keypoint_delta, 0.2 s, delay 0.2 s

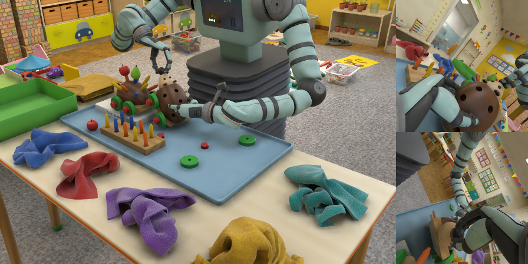R -123 436 1235, 6 94 -33, 86 -21 -46, 19, tips 12 23 104, 20 54 105, 6 55 105. L -68 517 1158, -43 10 90, 90 -6 43, 35, tips 13 -5 104, 12 -67 105, 5 -38 53. Base. Camera 609, 0 47 88, 100 1 0

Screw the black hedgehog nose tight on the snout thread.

R472500479584497548527503538t503509498i499495498m500495498 L500499500487501493514500506t503470495i503524496m500501501 B500500500
